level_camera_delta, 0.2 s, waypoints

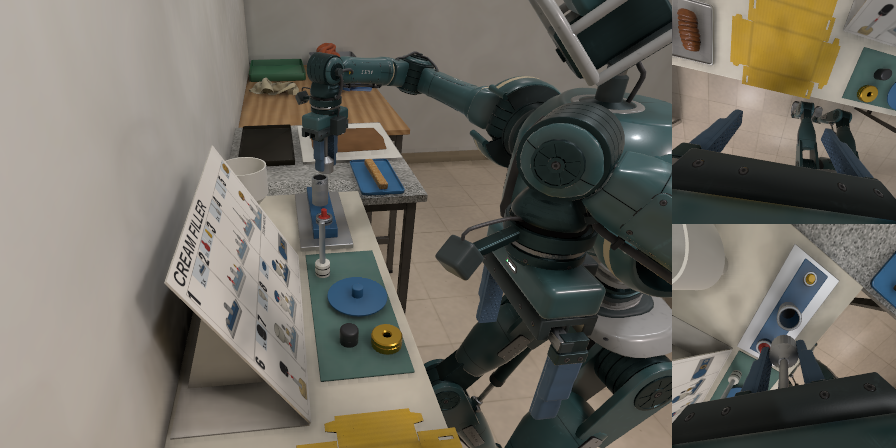R -23 407 981, -1 100 0, 59 0 81, 34. L 172 331 320, 0 100 1, -12 -1 99, 110. Base. Camera 567, 0 50 86, 100 0 0

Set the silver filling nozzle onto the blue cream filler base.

R487503556501462499466 L500500500 B500500500
